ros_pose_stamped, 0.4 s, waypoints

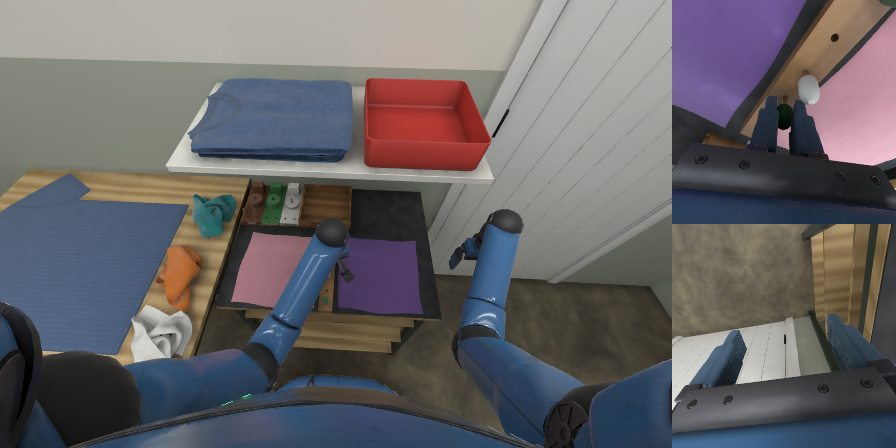R 516 -396 23, 0 0 -100, 0 100 0, 94. L 487 46 54, 18 7 -98, -38 92 0, 18. Head 3 54. Camera 103 4 794, 58 3 -81, 5 -100 0
right_pose: {position: {x: 0.5160, y: -0.3965, z: 0.0227}, orientation: {x: 0.000, y: -1.000, z: 0.000, w: 0.000}}
right_gripper: {position: 0.0940}
left_pose: {position: {x: 0.4871, y: 0.0459, z: 0.0538}, orientation: {x: -0.195, y: 0.976, z: 0.019, w: 0.096}}
left_gripper: {position: 0.0181}
head: {pan: 0.051, tilt: 0.950}

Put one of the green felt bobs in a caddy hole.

right_pose: {position: {x: 0.5159, y: -0.3966, z: 0.0227}, orientation: {x: -0.001, y: -1.000, z: 0.000, w: 0.000}}
left_pose: {position: {x: 0.4874, y: 0.0458, z: 0.0579}, orientation: {x: -0.195, y: 0.976, z: 0.018, w: 0.096}}
left_gripper: {position: 0.0126}
head: {pan: 0.053, tilt: 0.949}
